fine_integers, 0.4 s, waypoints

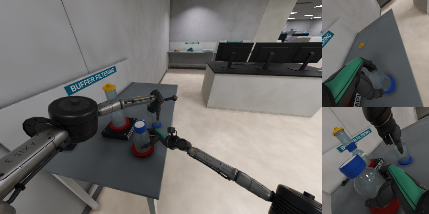R 519 148 73, -22 91 -34, 97 24 0, 78, tips 15 1 124, 21 93 125, 4 94 125, -13 94 122, -27 89 109. L 714 103 87, 1 2 -100, -94 -35 -1, 51, tips 15 -10 125, 23 -76 125, 6 -77 125, -10 -41 65, -21 -39 58. Base. Camera 149 9 533, 83 9 -55, 10 -99 -1
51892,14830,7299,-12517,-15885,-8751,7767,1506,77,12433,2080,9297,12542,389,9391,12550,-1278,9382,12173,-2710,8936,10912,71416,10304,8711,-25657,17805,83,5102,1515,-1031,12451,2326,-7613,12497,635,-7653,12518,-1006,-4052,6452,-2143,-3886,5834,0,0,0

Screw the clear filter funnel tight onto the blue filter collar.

51908,14834,7274,-12536,-15835,-8733,6269,1606,3005,12251,2023,7617,12622,394,8512,12533,-1216,8969,12246,-2713,9167,10815,71030,10458,12230,-25745,17727,118,3469,1703,-4089,11847,2243,-5999,12197,547,-6039,12106,-1001,-4047,6031,-2000,-3989,5415,-9,57,-7
